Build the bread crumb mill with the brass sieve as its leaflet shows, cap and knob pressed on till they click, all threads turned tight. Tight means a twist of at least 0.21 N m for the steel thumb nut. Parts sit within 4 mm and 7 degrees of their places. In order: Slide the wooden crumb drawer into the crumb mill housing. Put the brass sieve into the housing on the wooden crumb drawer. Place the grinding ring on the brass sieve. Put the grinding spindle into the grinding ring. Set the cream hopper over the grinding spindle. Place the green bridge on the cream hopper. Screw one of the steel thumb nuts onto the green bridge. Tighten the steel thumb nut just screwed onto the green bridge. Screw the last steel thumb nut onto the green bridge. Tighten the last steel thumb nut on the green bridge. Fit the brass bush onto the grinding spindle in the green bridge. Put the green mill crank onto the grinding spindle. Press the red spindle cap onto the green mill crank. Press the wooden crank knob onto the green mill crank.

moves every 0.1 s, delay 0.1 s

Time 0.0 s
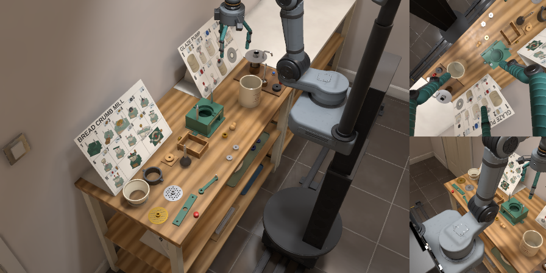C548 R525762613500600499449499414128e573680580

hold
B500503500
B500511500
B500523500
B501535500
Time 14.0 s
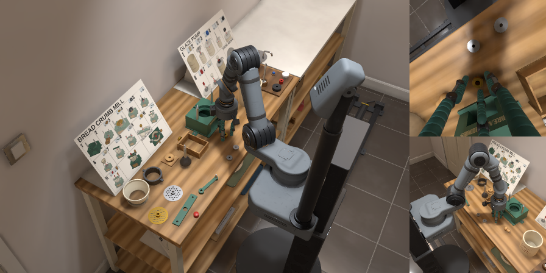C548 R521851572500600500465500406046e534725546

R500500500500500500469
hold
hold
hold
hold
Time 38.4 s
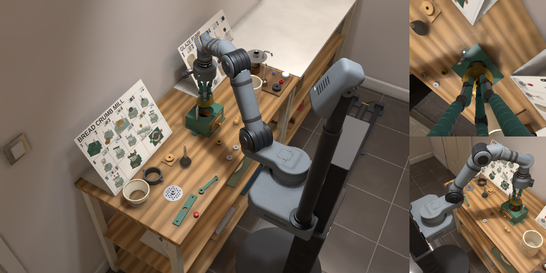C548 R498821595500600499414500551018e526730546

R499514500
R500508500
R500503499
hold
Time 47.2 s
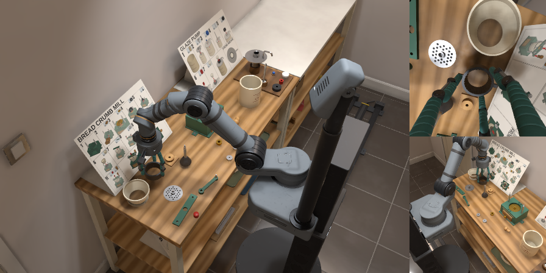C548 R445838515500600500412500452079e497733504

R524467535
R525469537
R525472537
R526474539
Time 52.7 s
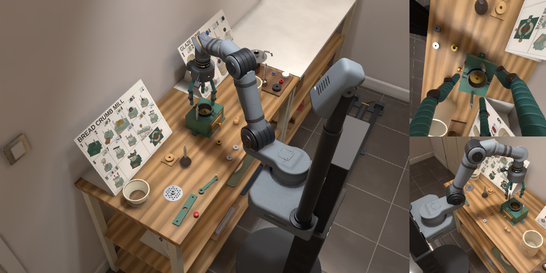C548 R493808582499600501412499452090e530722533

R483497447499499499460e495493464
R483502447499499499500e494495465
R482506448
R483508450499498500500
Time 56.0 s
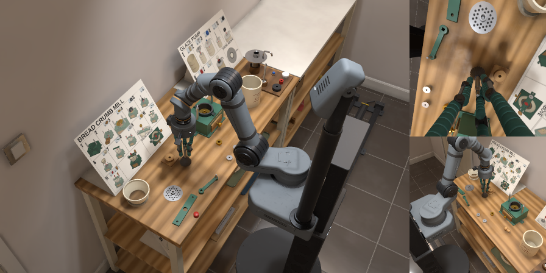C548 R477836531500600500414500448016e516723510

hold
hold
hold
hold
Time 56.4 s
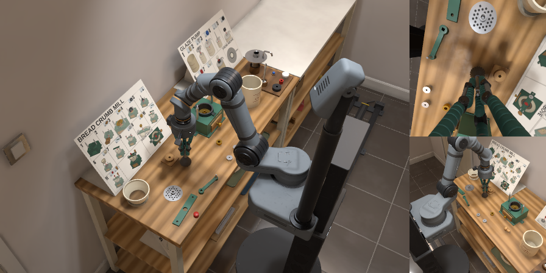C548 R477836531500600500414500448011e516723510

hold
hold
hold
R500495500
R500488500
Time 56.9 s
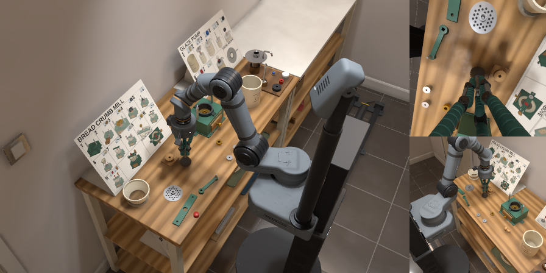C548 R477836531500600500414500448011e516723509

R501477501
R502466503
R503457508500501500500
R505453515500502500500
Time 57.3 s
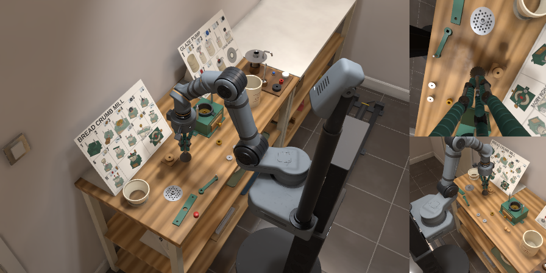C548 R477824532500600500414500448011e523720507

R507455524500503500500
R510458531500503500500
R512464537500504500500
R514469542501505500500
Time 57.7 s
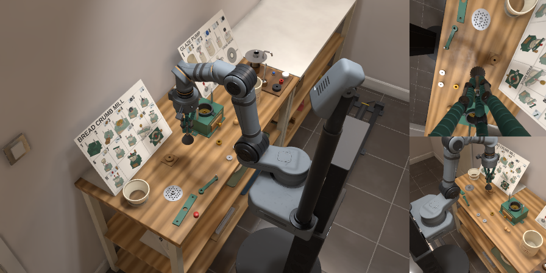C548 R481805543500600500412500452011e529719512

R515473544501505500500
R515477546501505500500
R515481547500506500500
R516484548500506500500
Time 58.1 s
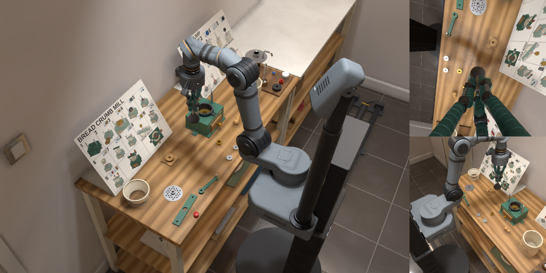C548 R487794563500600500409500459011e530720524

R516490549501506500500
R516497549501506500500
R515508544501505500500
R513518537501504501500
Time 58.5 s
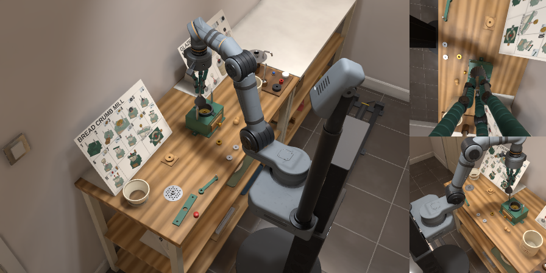C548 R494791585501600499405500467011e530724540

R508525526
R505527515501501500500
R502525506
R500520501
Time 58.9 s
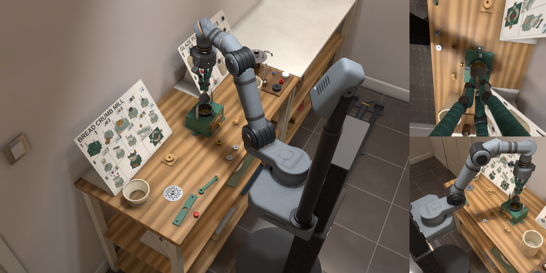C548 R497803595500600500404500471011e530727545

R500513500
R500507500
R500502499
hold
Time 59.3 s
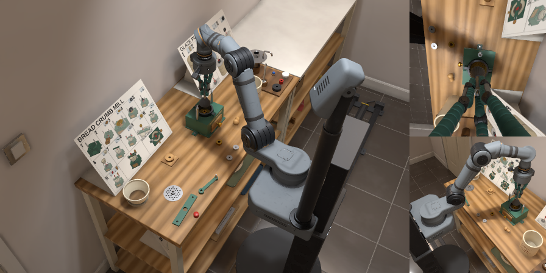C548 R497809595500600500404500471011e529727545

hold
hold
hold
R500504500
R500510500500499501500
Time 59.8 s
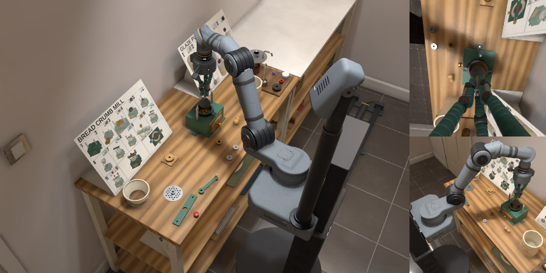C548 R497809595500600500404500471011e529727545

R500515500
R500517500499499500500
R499516499499499500500
R499513499
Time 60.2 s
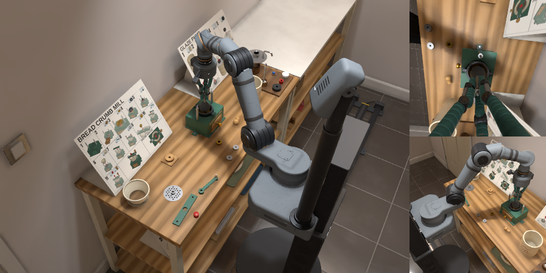C548 R497816595500600499405499469011e528729547

R500508499
R500505499
R500502500
hold
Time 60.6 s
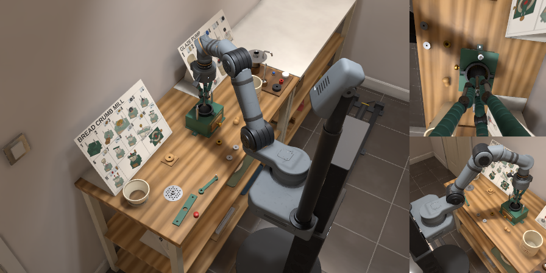C548 R497820595499600499405499469011e527729547

hold
R500502500500500500517
hold
hold
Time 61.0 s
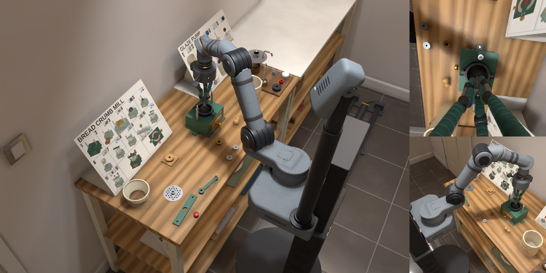C548 R497820595499600499405499469018e527729547

hold
hold
hold
R500497500
R500492500
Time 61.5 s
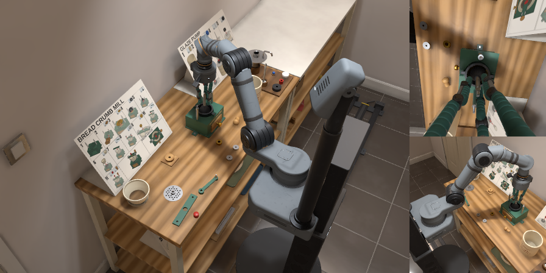C548 R497820595499600499405499469028e528729547

R500482500
R501472500
R500467498
R498467495
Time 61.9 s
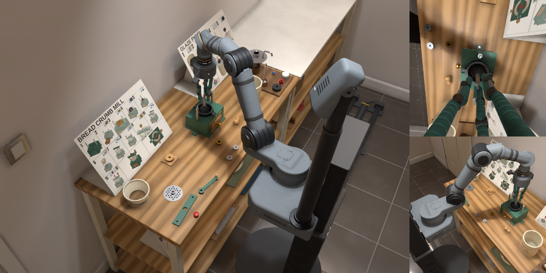C548 R497811595499600500405499469028e529727545

R491474487
R483484474
R476494463500500499540
R472503456500499499540
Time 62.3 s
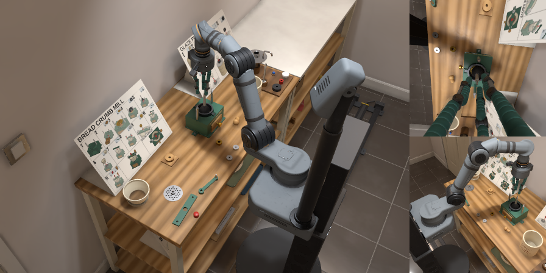C548 R492801587499600499405499469028e528725538

R471509454500499500540
R471512455500500500540
R472513455499500500540
R471514455500499500540
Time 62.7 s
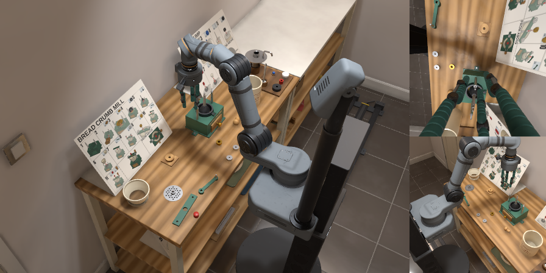C548 R479805567500600500405500468052e522723526

R471515456500499500540
R471515455500500501540
R471515455500500501540
R472515455500499500540
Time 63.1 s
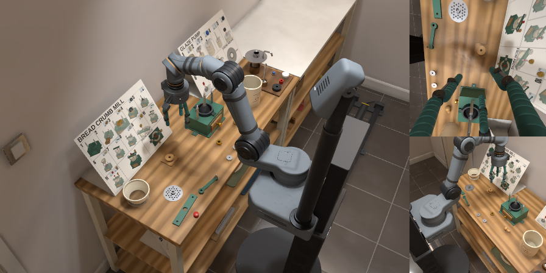C548 R467812547500600500405500468087e515724515

R472515455499499500534
R471514456
R471514455
R471515455
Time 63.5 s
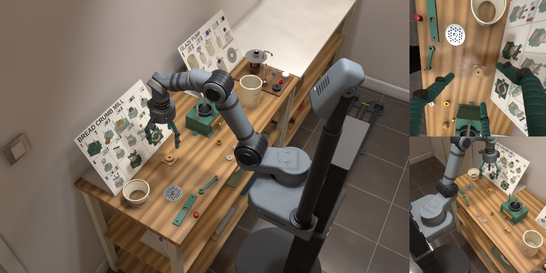C548 R454818527501600499405500467123e506727506

R471515455
R471515456500499501500
R472516457
R473517458
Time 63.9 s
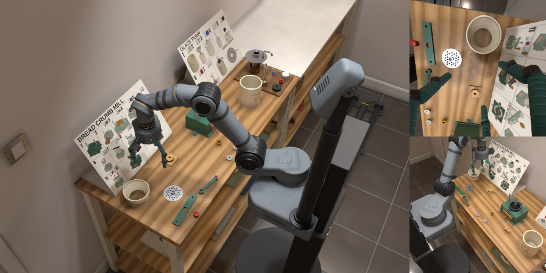C548 R441826505501600500406501467126e496733496

R475516462
R479516468
R484515476
R488515482
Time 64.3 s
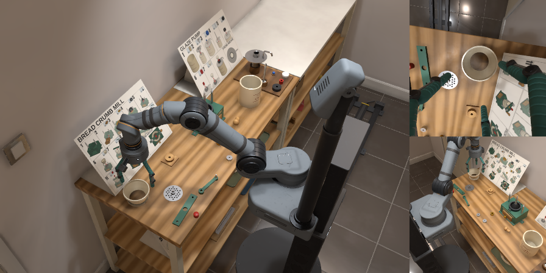C548 R432833491501600500406501467126e487741488

R492512489
R495509495
R498505498
R500502500
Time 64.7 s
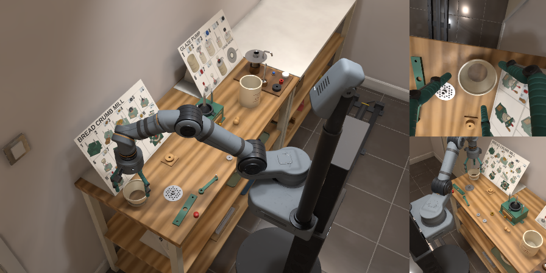C548 R429838487501600500406500467126e485743486

hold
hold
R500505500
R500510500
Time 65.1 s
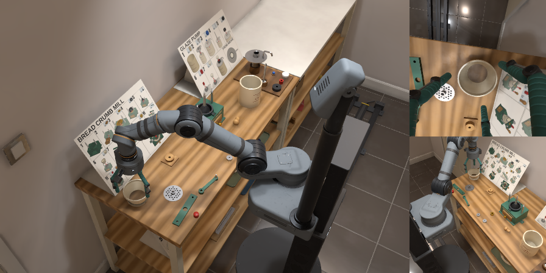C548 R429838487500600500406500467126e485743486

R501514499
R500516500
R500513500
R500508500
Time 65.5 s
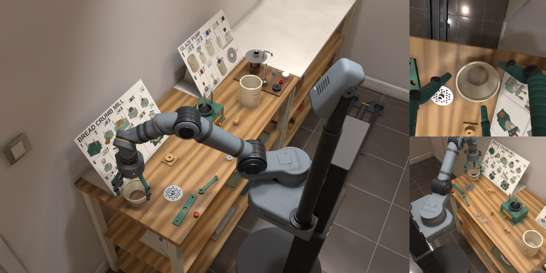C548 R429845486500600500406500467126e483746486

hold
hold
hold
R500500500500500500469
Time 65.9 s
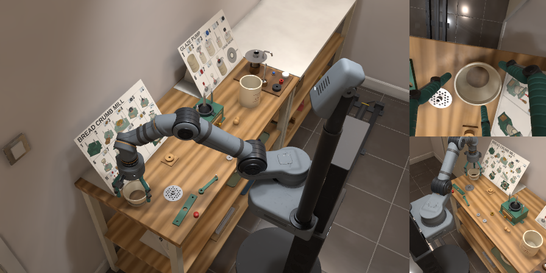C548 R429846486500600500406500467126e483746486

hold
hold
hold
hold
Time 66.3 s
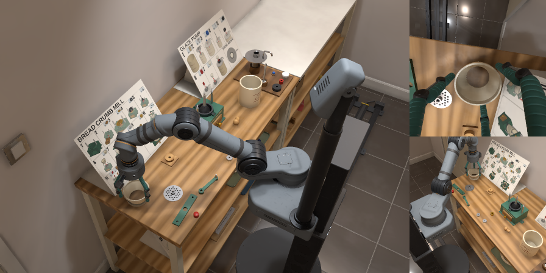C548 R429846486500600500406500467106e483746486

hold
hold
hold
hold
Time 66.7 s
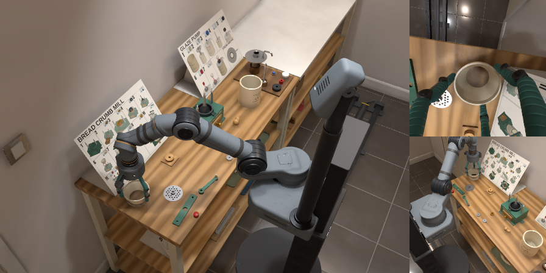C548 R429846486500600500406500467105e483746486

hold
R500495501
R501489502
R506482509500499500500
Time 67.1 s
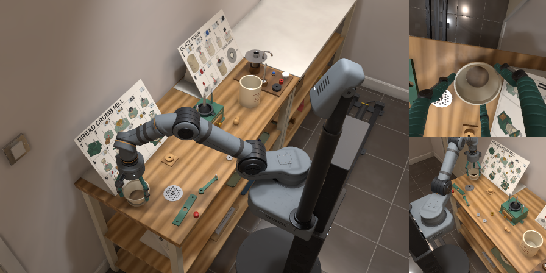C548 R430844487500600500406500467105e484745486

R512476519
R518472529500499500500
R523472535500499499500e522479515
R526473538500499499500
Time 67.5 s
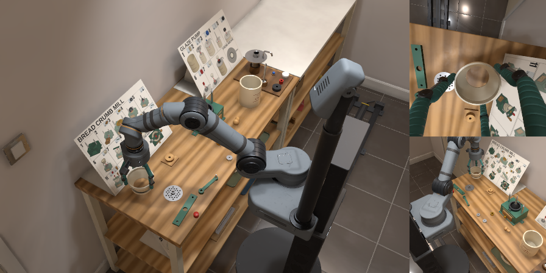C548 R437832498499600500406499465105e492736492

R526475539501498499500
R526476541
R526476541500499499500
R527476541500498499500
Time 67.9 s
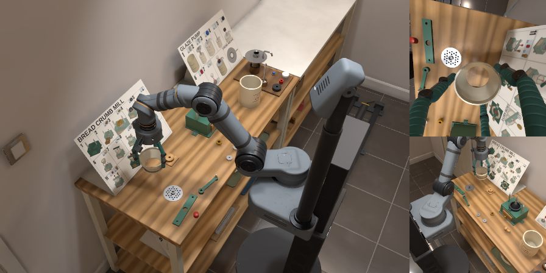C548 R449820518499600500407499462105e503728501

R527477541
R526477541500498499500
R526477541
R526477541500499499500
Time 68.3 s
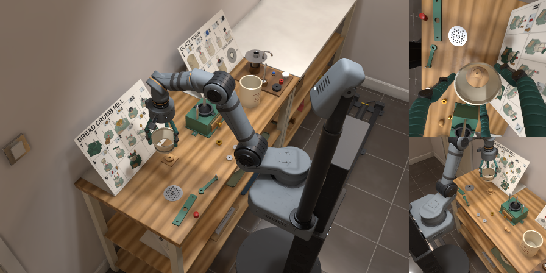C548 R461809536499600500409499460105e513724510

R526477541500499499500
R526477541500498499500
R525477541500498499500
R526477541
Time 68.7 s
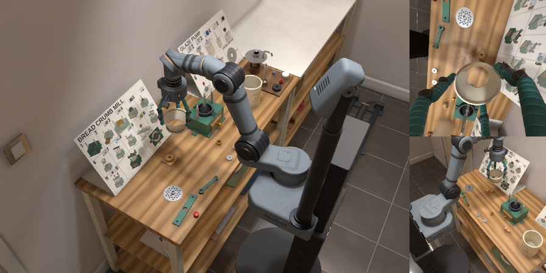C548 R471800552500600500410499457105e520722519

R526477541501499499500
R526477541500498499500
R526478541500498499500
R526483542500499500500
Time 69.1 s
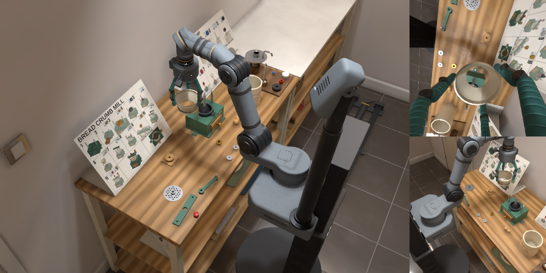C548 R482790571500600500411500455105e525723530

R527490542500499500500
R526502540500498500500
R523514537
R517527529501499500500
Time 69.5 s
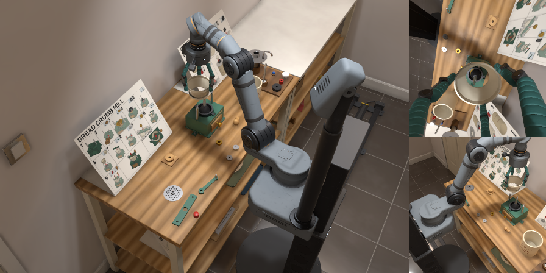C548 R493791589500600499412500453105e529725542

R512536520501499500500
R507537511
R503533505
R501527502
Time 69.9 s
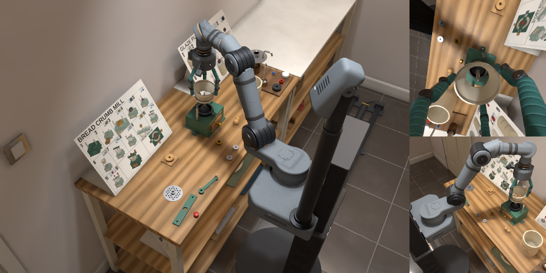C548 R497806595500600500412500452105e529727545

R500522501
R500514500
R500508499
R500503499
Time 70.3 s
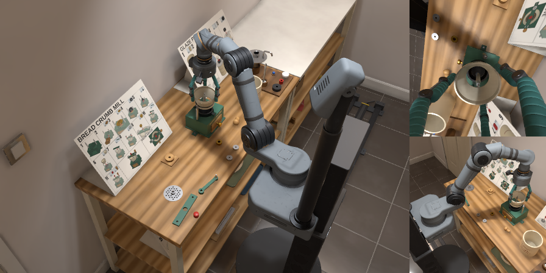C548 R497814595500600500412500452105e529728546

hold
hold
R500503500
R499508499
R499514499
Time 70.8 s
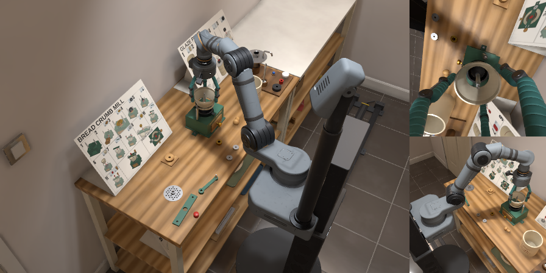C548 R497815595500600500412500452105e528728546

R499517499500499501500
R500515499
R500511500
R500508500
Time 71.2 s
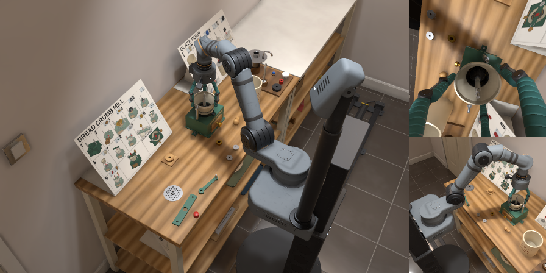C548 R497822595499600500413499452105e527729547

R500507500
hold
hold
R499502499500500500515
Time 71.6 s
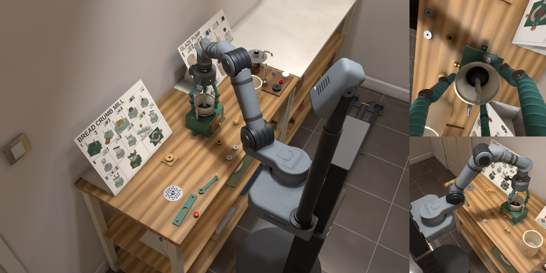C548 R497823595499600500413499451105e527729547

hold
hold
hold
hold
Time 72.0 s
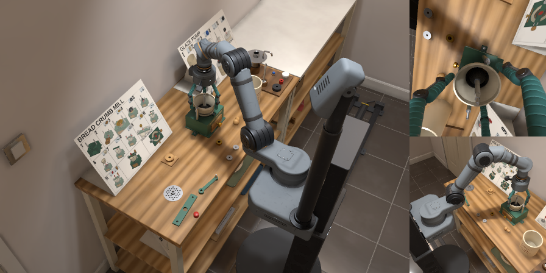C548 R497824595499600500413499451120e527729547

hold
hold
R500495500
R501488500
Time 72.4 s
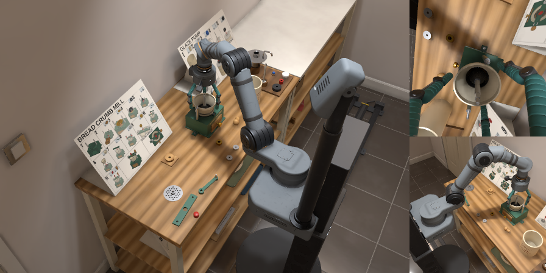C548 R497823595499600500413499451120e527729547

R501478499
R500470496
R497466486500497500500
R496468476500493499500
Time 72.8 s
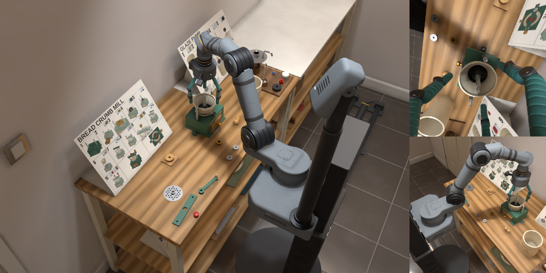C548 R497811592499600500414499450120e530726543

R495479463500490499500
R493491452499488500460
R493500448499487499460
R493507448499487499460
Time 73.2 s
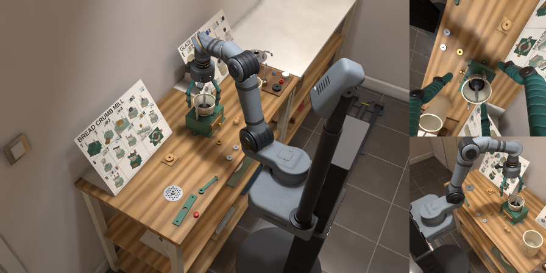C548 R494805573499600501424500436116e532720528

R492512449499487499460
R492515449499486500460
R493516449499486500466e501497468
R494515449500487499500e500498470
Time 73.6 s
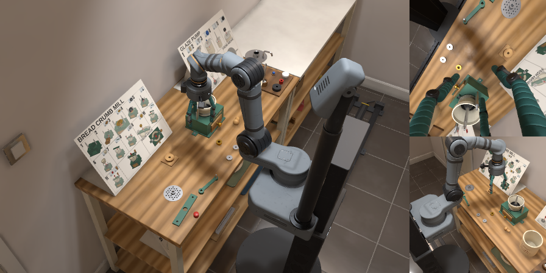C548 R491811550499600500439499421083e534718513

R493515449500487499500e502498474
R493515450499487500500e501498476
R493515451499487500500e500499478
R493515450499487500500
